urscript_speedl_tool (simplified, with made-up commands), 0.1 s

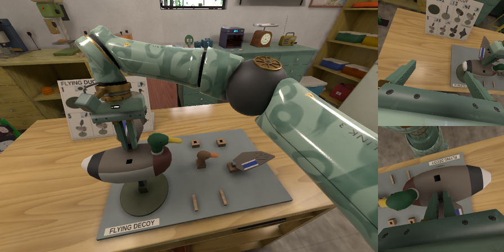R -155 266 246, 5 96 -26, -99 1 -17, 12. L -402 110 98, -2 75 66, 100 -5 8, 110. Base. Head -9 40. Camera 486, 0 64 77, 100 0 0

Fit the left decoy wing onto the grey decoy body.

right: speedl(in_tool([-0.004, 0.006, 0.027, -0.04, 0.00, -0.01]), a=5)
right: rq_move(255)
left: speedl(in_tool([0.000, 0.000, 0.000, 0.00, 0.00, 0.00]), a=5)
left: rq_move(0)
set_base([0.000, 0.000, 0.00])
set_head([0.00, 0.00])
